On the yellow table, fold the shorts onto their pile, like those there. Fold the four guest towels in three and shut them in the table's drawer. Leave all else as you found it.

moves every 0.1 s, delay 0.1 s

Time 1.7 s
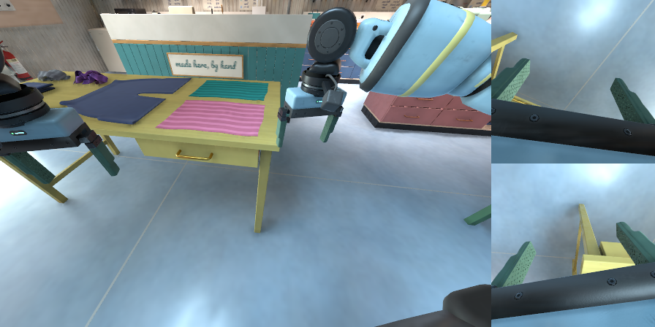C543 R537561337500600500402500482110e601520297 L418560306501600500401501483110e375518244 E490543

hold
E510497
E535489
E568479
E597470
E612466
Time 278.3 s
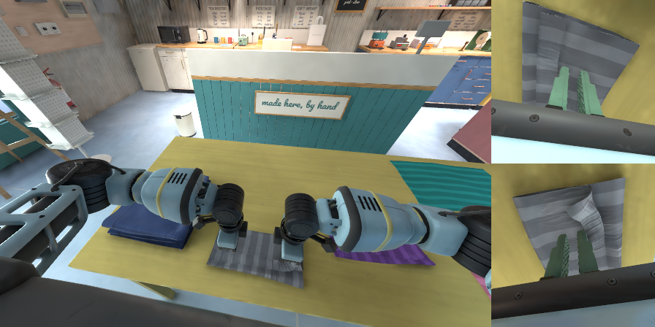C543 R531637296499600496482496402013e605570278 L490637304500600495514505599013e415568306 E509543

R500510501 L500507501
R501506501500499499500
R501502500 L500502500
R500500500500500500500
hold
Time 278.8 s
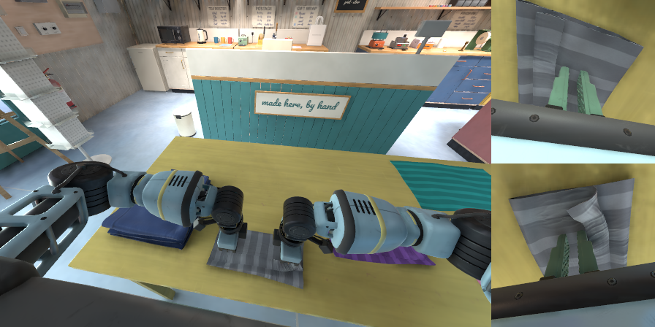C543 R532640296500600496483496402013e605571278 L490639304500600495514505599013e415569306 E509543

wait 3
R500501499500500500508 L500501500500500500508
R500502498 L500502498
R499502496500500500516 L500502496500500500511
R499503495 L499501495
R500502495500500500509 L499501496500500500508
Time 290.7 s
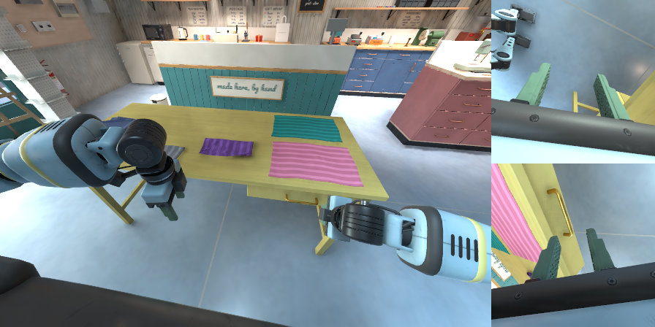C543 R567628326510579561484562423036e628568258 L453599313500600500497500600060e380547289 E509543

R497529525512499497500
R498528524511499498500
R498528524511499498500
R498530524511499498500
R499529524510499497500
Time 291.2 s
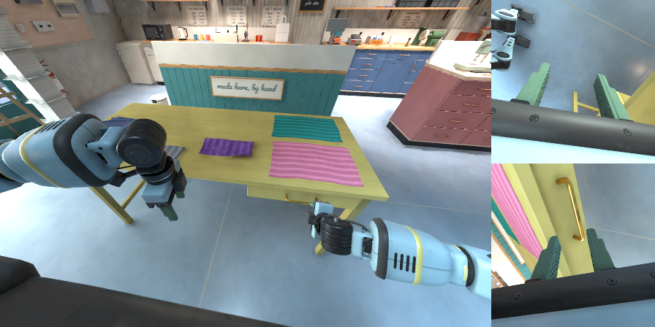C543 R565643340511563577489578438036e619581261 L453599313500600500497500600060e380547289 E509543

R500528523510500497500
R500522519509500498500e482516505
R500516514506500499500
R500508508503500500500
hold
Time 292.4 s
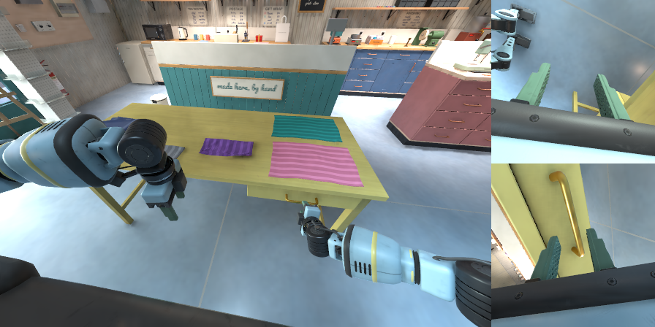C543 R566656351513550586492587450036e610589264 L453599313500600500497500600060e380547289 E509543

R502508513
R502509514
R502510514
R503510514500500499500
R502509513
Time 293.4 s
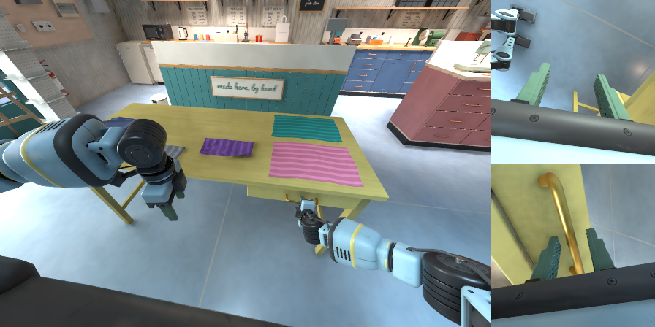C543 R567664363513550586493587450036e601593268 L453599313500600500497500600060e380547289 E509543

hold
R500500500500499500464
hold
hold
hold
hold
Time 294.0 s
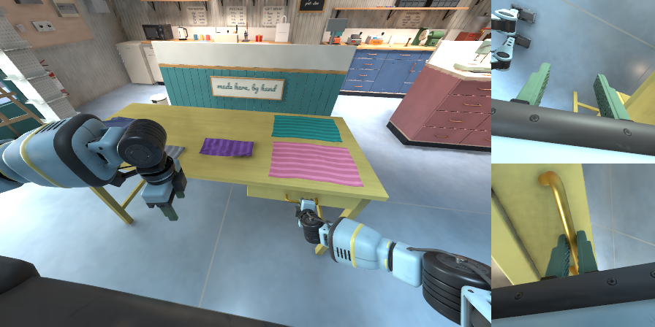C543 R567664363513550586494587451012e601593268 L453599313500600500497500600060e380547289 E509543

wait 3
R500501498
R500501496
R499501493500501500500
R499501491
R498502489
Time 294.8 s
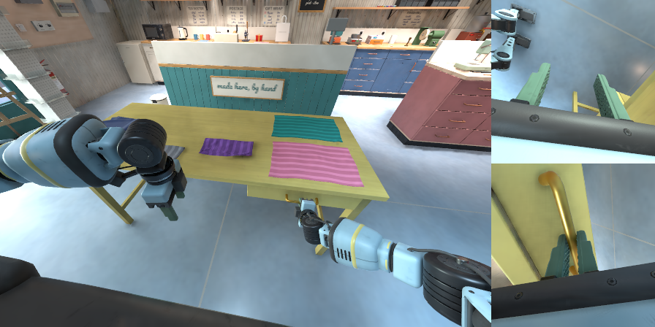C543 R567664362513549586494587451012e601593267 L453599313500600499497501600060e380547289 E509543

R498502487
R498502487499500501500
R498502487
R498502487
R498502487
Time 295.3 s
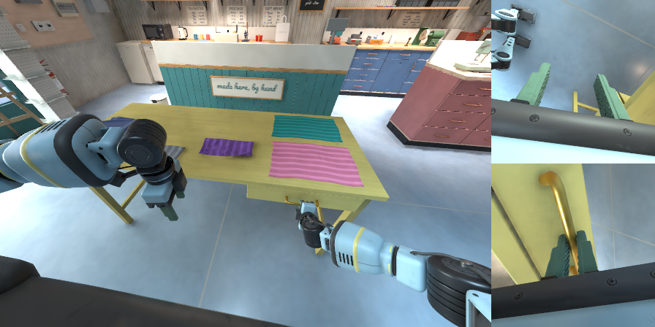C543 R567664359513549586494587451012e603593265 L453599313500600499497501600060e380547289 E509543

R498502487
R498502487499501501500
R498502488
R499502489
R499502491
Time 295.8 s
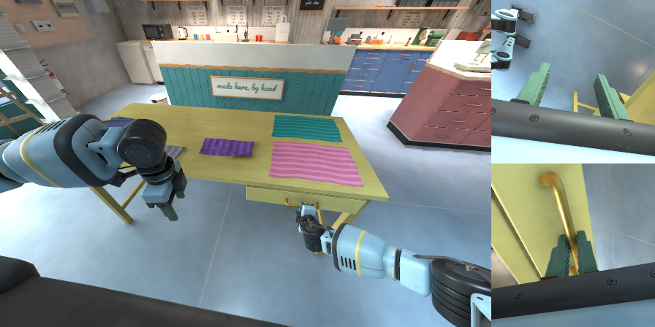C543 R566664357513549586493587451012e604594264 L453599313500600499497501600060e380547289 E509543

hold
hold
R499502491
R498502487
R497502481
R496502475
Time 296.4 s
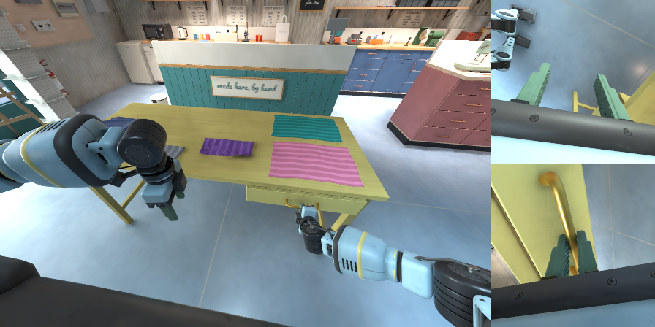C543 R566664354513549586493587451012e605594263 L453599313500600499497501600060e380547289 E509543

R496502472
R496502471
R496502471
R496502471
R496502471
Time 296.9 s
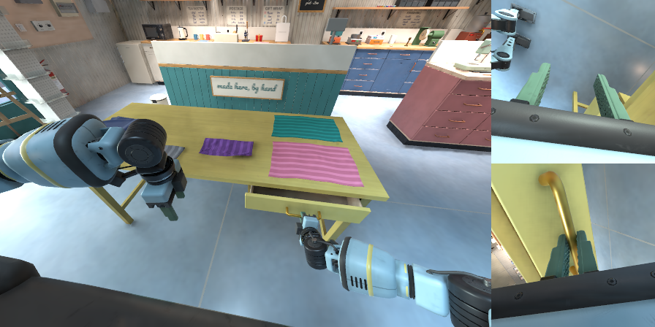C543 R564664342513549586493587451012e610596257 L453599313500600499497501600060e380547289 E509543

R496502471
R496502471
R496502471
R496502471
R496501471
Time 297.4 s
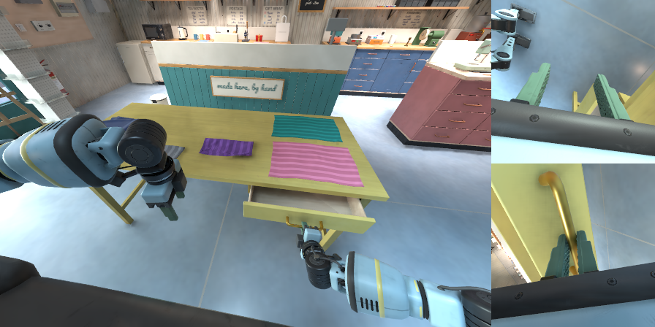C543 R563664331513549586493587452012e613597252 L453599313500600499497501600060e380547289 E509543

R495501470
R495501471
R495501471
R496501471
R496501473
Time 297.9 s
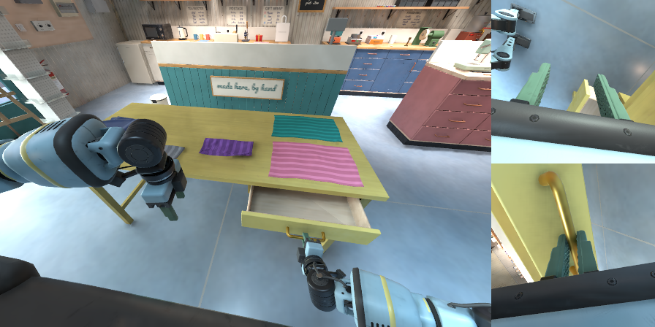C543 R561664319513549586493587451012e615599246 L453599313500600499497501600060e380547289 E509543

R496501477
R497501482
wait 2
R499501492
hold
R499501491
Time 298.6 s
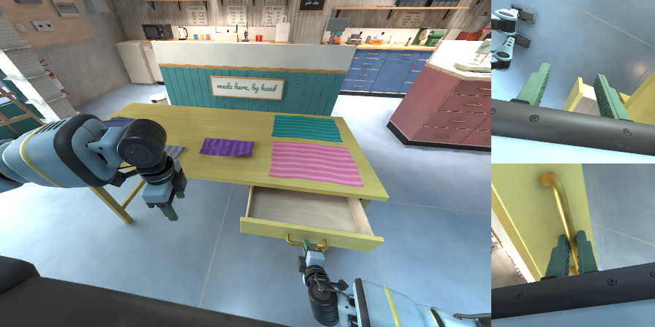C543 R560664315513549586493587451012e616600244 L453599313500600499497501600060e380547289 E509543

R498501489
R498501487
R498501486
R498501486
R498501486
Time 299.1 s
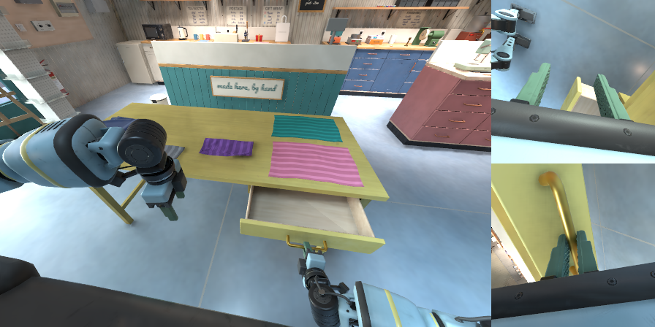C543 R560664312513549586493587451012e616600243 L453599313500600499497501600060e380547289 E509543

R498501486
R498501486
R498501486
R498501486
R498501486
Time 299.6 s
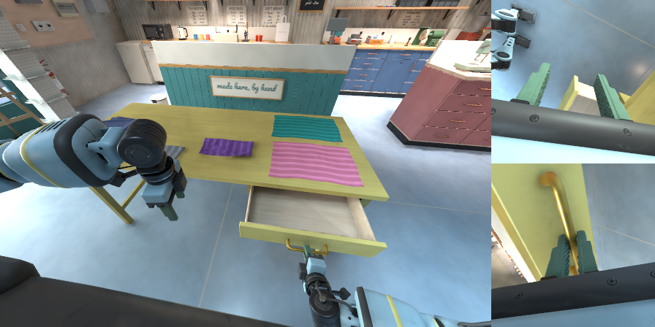C543 R559664309513549586493587451012e616601241 L453599313500600499497501600060e380547289 E509543

R498501486
R498501486
R498501486
R498501486
R498501486
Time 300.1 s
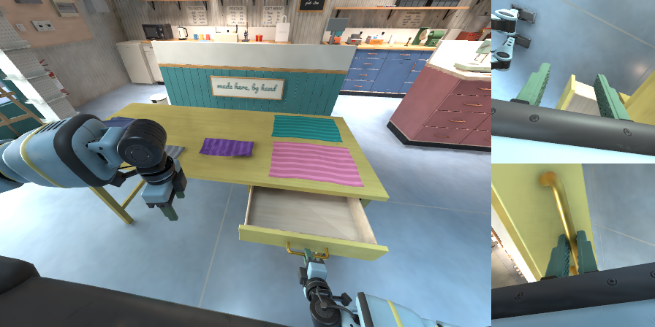C543 R559664306513549586494587451012e617601240 L453599313500600499497501600060e380547289 E509543

R498501486
R498500486
R498500486
R498500486
R498500486
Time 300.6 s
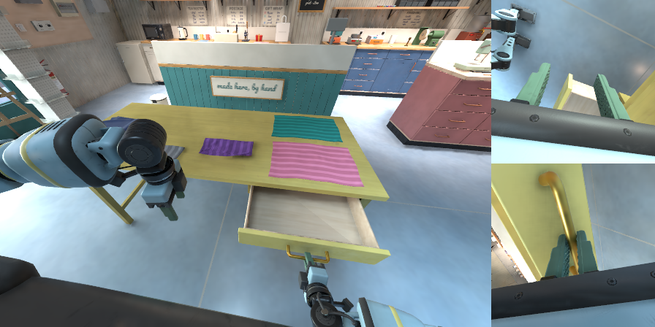C543 R558664303513549586494587451012e617602238 L453599313500600499497501600060e380547289 E509543

R498500486
R498500486
R498500486
R498500487
R498500487
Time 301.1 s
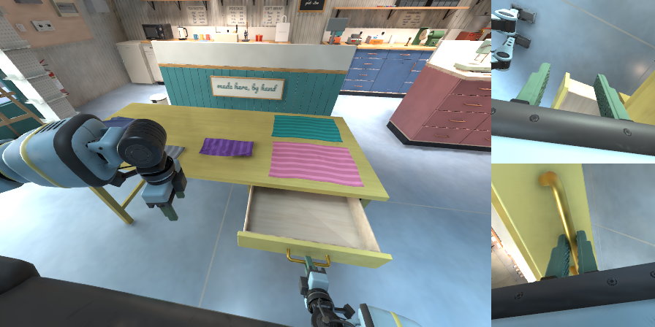C543 R558664300513549586494587451012e617602237 L453599313500600499497501600060e380547289 E509543

R498500486
R498500486
R498500486
R498500486
R498500486
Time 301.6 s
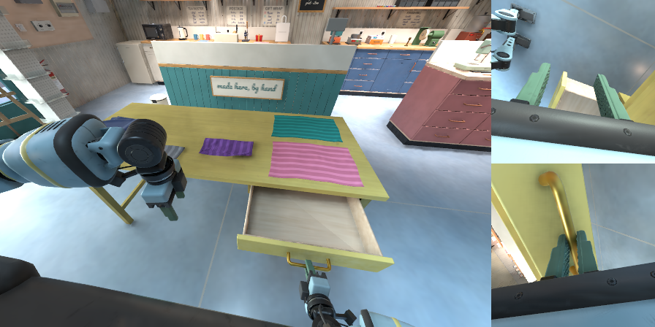C543 R557664297513549586494587451012e617603235 L453599313500600499497501600060e380547289 E509543

R498500486
R498500486
R498500486
R498500486
R498500486
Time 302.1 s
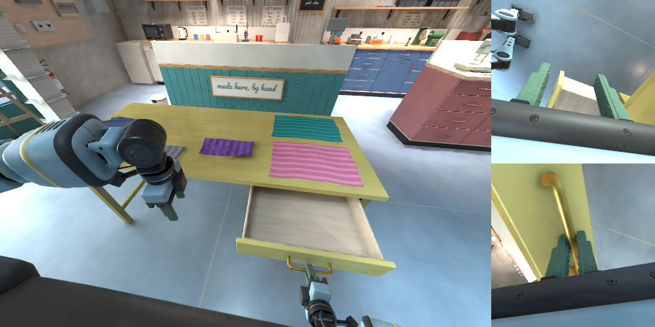C543 R557664293513549586494587451012e617603234 L453599313500600499497501600060e380547289 E509543

R498500487
R498500487
R498500486
R498500485
R498500486
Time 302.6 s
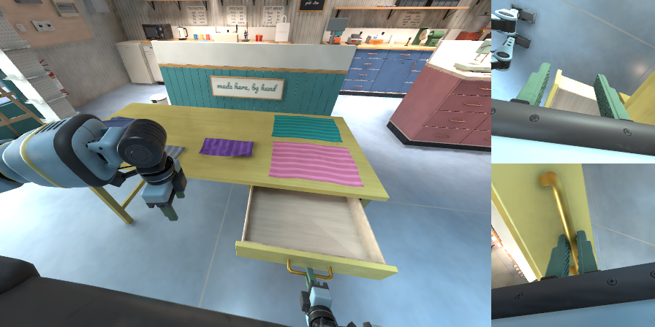C543 R556664290513549586494587451012e618604232 L453599313500600499497501600060e380547289 E509543

R498500486
R498500486
R498500486
R498500486
R498500486
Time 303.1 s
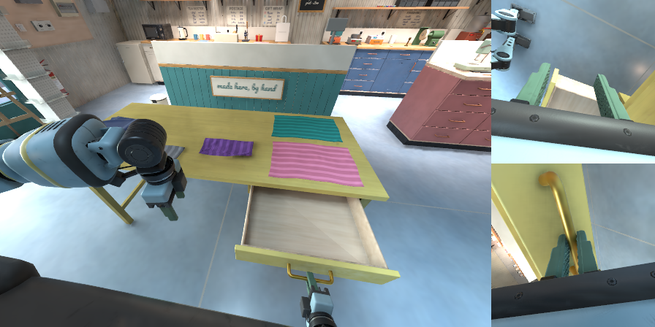C543 R556664287513549586494587451012e618604231 L453599313500600499497501600060e380547289 E509543

R498500486
R498500486
R498500486
R498500486
R498500486
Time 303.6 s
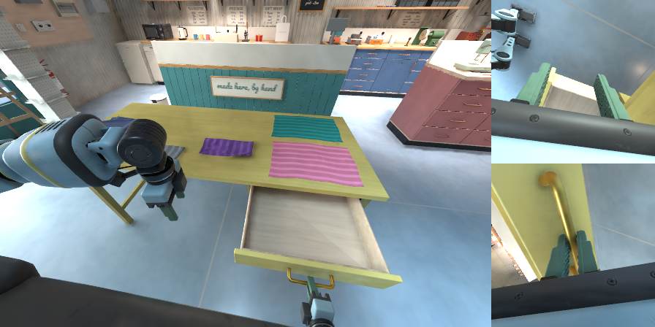C543 R555664284513549586494587451012e617605229 L453599313500600499497501600060e380547289 E509543

R498500486
R498500486
R498500486
R498500486
R498500486
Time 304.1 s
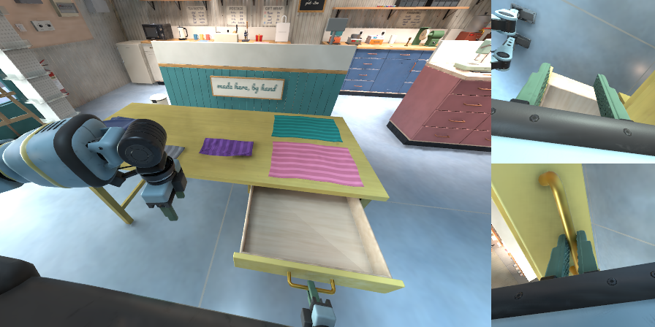C543 R555664281513549586494587451012e617605227 L453599313500600499497501600060e380547289 E509543

R498500486
R498500486
R498500486
R498500486
R498499486
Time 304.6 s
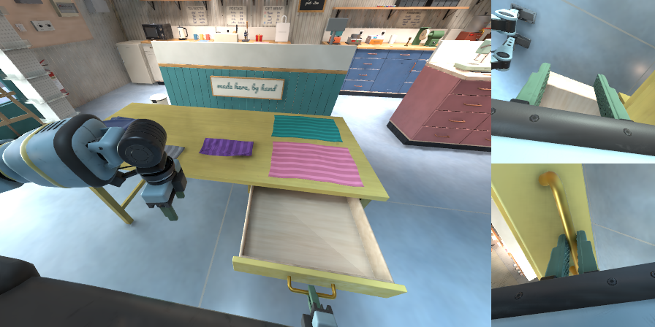C543 R554664278513549586494587451012e617606226 L453599313500600499497501600060e380547289 E509543

R498499486
R498499486500500501500
R498499486
R498499486
R498499487
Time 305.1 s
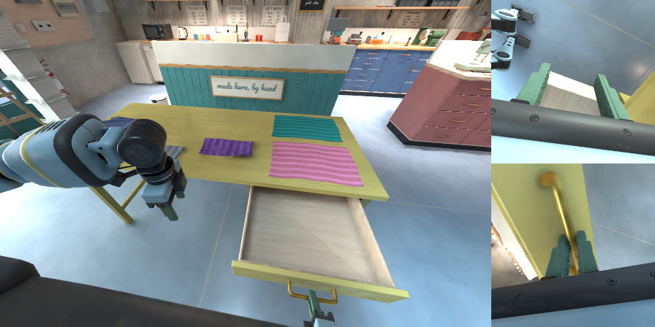C543 R554664275513549586494587452012e617606224 L453599313500600499497501600060e380547289 E509543

R498499488
hold
hold
R499499492499500501524
hold
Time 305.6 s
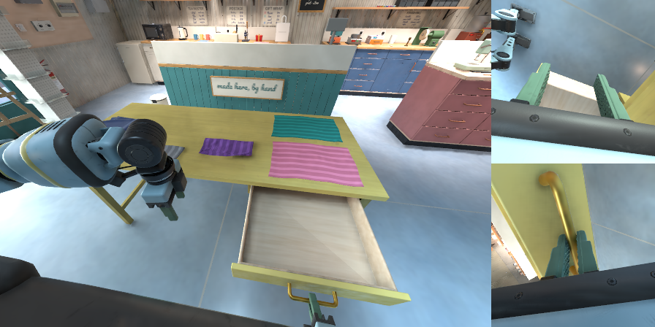C543 R554664273513549586494587451020e617607223 L453599313500600500497501600060e380547289 E509543

R500499495
hold
hold
R500500500
hold
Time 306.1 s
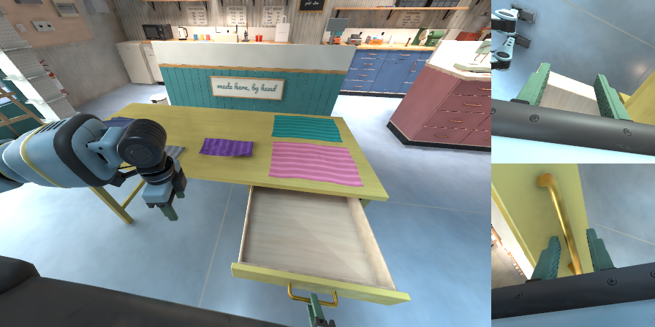C543 R554664272513549586493587451036e617607223 L453599313500600500497500600060e380547289 E509543

hold
R498494492 L500500500500500500485
R497488485500501500509 L500500501
R498482485499502501500 L500500501500498500500
R499477488496503503500 L501501500500496500500
R500475493492505506500e508493500 L503501499500493500500
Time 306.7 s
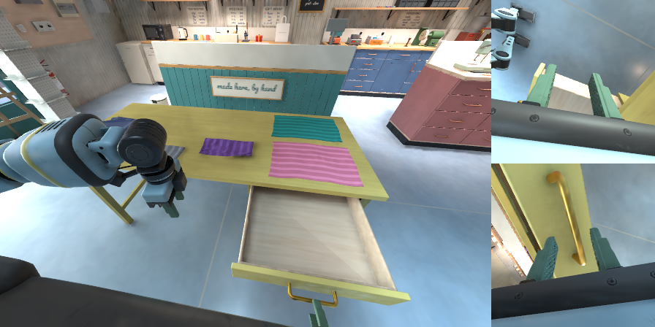C542 R553656266514552584490585449045e619606220 L453599314500600500494500600045e380548290 E509543

R501475498490506509500e509492504 L504501498500491500500
R501474501489507510500e509491504 L505502497500490500500
R501476501489507509500e507492504 L506502496500490500500
R501483500492505507500e504495503 L507502495500490500500
L507503495500490500500
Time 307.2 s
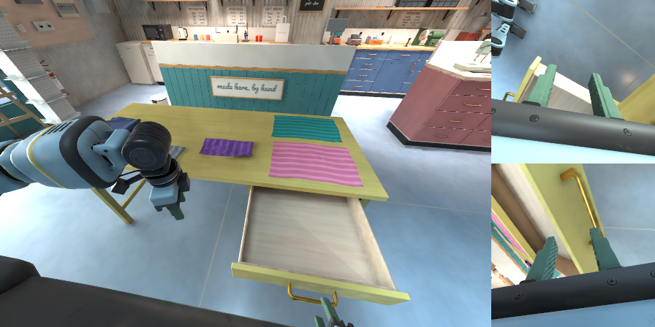C542 R553644265513570571470571436045e623602222 L456600312500600500476500597045e382548291 E509543

L504502497500494500500
R500499500500500500500
hold
hold
R502499509501500499500 L502500501500498500500
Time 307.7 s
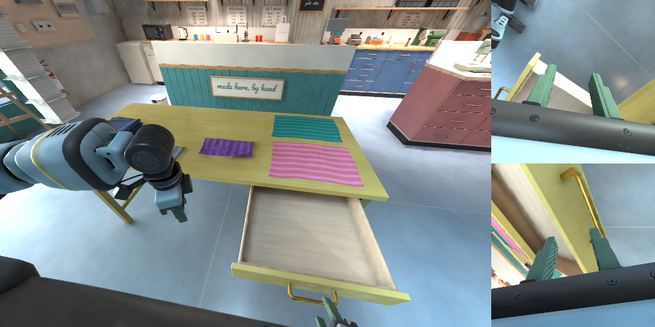C543 R553643265513570570469570436045e623601222 L457600311500600500471500596045e383548292 E509543

R504496519503499499500 L503500501500496500500
R505493528504498499500 L504501502500495500500
R507491535505498499500 L505501502500493500500
R505489537505498499500e504490517 L505501502500492500500
R503488535505499499500e502492518 L506501503500492500500
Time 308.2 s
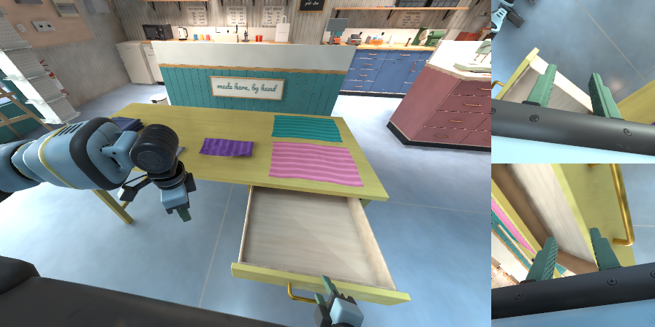C543 R556639281512564576473575440045e625598228 L460601312500600500460500592045e385549293 E509543

R501488533501502503500e498495519 L506501503500491500500
R499489532495506507500e496497521 L506502503500490500500
R498488532493508509500e493497523 L506502503500490500500
R497488531492509509500 L507502504500490500500
R496488530491509509500 L507503504500490500500
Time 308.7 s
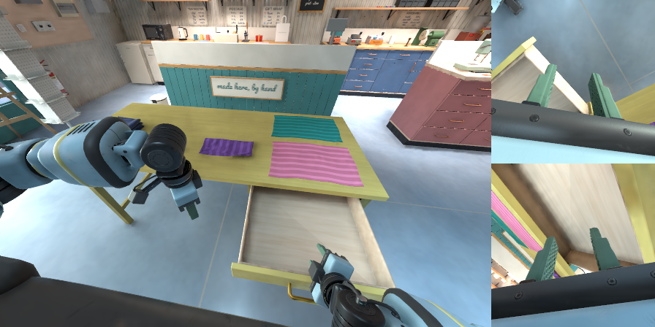C543 R555633298513571569458567439045e622596240 L463602314500600500444500583045e389549296 E509543

R496486530491509510500 L507503504500490500500
R497487526492510510500 L507503504500490500500
R497488522492510510500 L508502504500490500500
R497489517492510509500 L508502504500491500500
R497489513492510508500 L507502505500491500500
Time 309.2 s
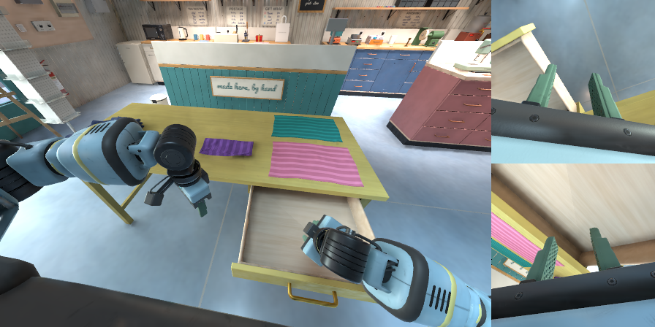C543 R553625312510583555435547440045e616595251 L467603316500600500429500571045e393551299 E509543

R498490510493511507500 L507503505500491500500
R498489510493513506500 L507503505501491500500
R497490509493514505500e485499518 L507503505501491500500
R497491508493514504500e486497518 L507502505500491500500
R496491507493514504500e488494518 L508502505500491500500
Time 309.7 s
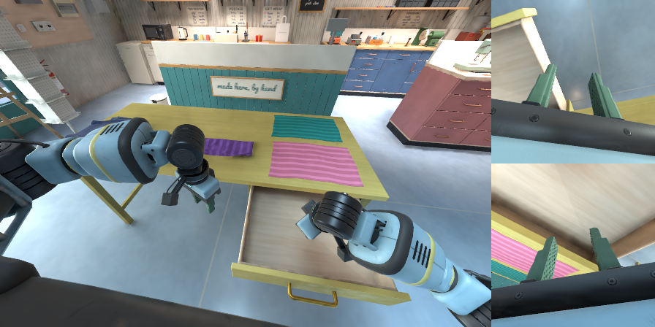C543 R552620317511591540417531453045e609594260 L471604319499600500418500557045e397552301 E509543

R496491506493513505500e491490518 L508503506500491500500
R496491506493514505500e493487517 L507503506500491500500
R495491505494514505500e493487516 L507503506500491500500
R494491505494514505500e494486516 L508502507500491499500
R493493504493513505500e494487515 L508503506500491499500
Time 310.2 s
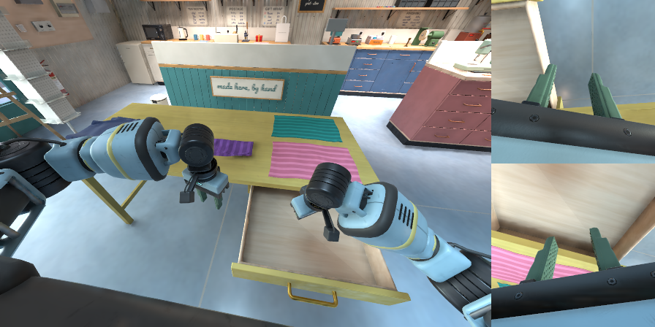C543 R549615320511596525405518474045e605588269 L475606323500600500409500542045e401553303 E509543

R493492503493513505500e494486514 L508502507500491500500
R493492502493513505500e495487512 L507502507500491500500
R493492502493514505500e496487511 L508503507500492500500
R492493501493514505500e496487510 L508503508500492500500
R491493500493514505500e497487509 L508502508500491500500
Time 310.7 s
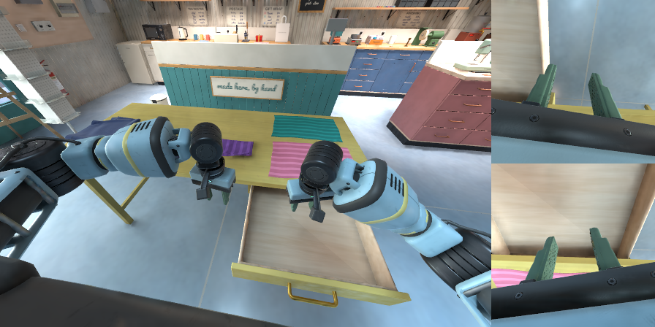C543 R545611321506599509400506498045e602581276 L479608327500600500404500526045e406554306 E509543

R491494499493513505500e498488508 L507502507501491500500
R493495498495510504500e499491505 L506502506501493500500
R495496498497507503500e500494503 L505502504500495500500
R497498499498504502500
hold
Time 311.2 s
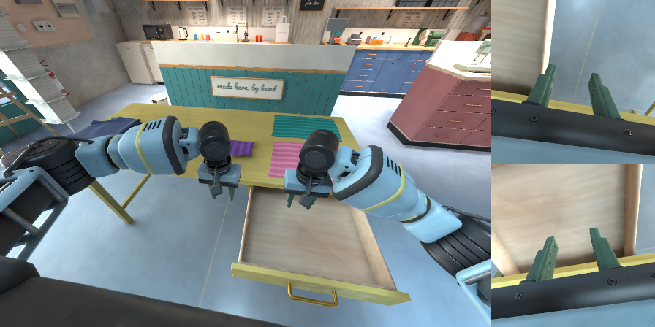C543 R541608321500600500401500515045e601576278 L482608329500600500401500515045e409554307 E509543

hold
hold
L500500501
hold
L500500500 B500501500
B501504500
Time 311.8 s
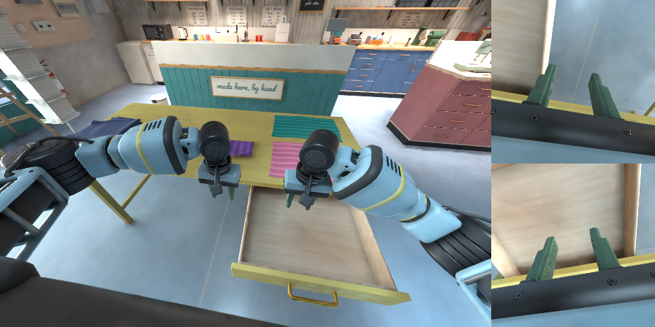C543 R541608321500600500401500515045e601576278 L482608329500600500401500515045e409554307 E509543

B501509500
R499500501 B502513500
B502518500
B503522500
B503525499
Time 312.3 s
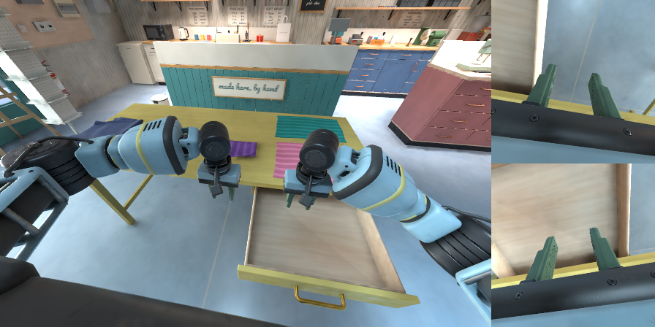C542 R541608321500600500401500515045e601576278 L482608329500600500401500515045e409554307 E508543

B504528499
B504531500
B504533500
B505535500
B505536499
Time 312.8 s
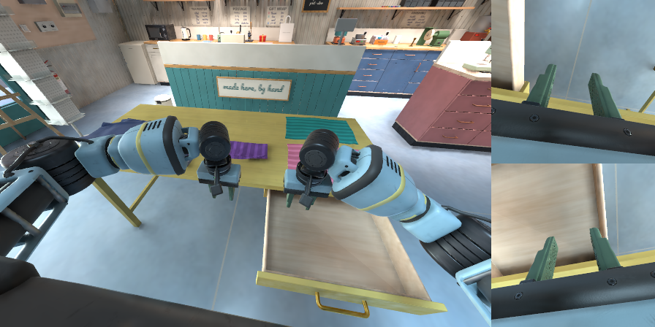C542 R541608321500600500401500515045e601576278 L482608329500600500401500515045e409554307 E509543

B505537499
B505537500
B505536500
B505536499
B505535499
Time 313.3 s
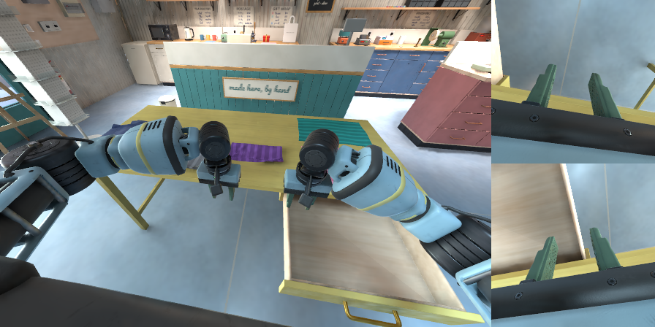C543 R541608321500600500401500515045e601576278 L482608329500600500401500515045e409554307 E509543

B504532500
B503529500
B503526500
B503523500
B503519500
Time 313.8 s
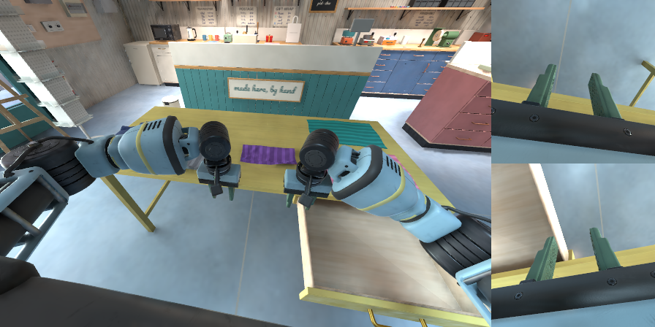C542 R541608321500600500401500515045e601576278 L482608329500600500401500515045e409554307 E509543

B502515499
B502511499
B501506500
hold
B501502500
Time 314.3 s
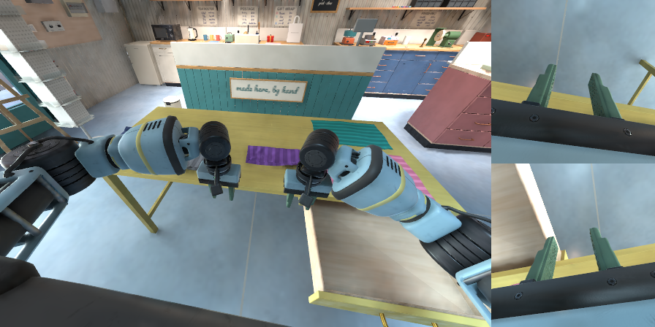C543 R542608321500600500401500515045e601576278 L482608329500600500401500515045e409554307 E509543

B504506500
B506510500
B509514500
B511517500
B513520500
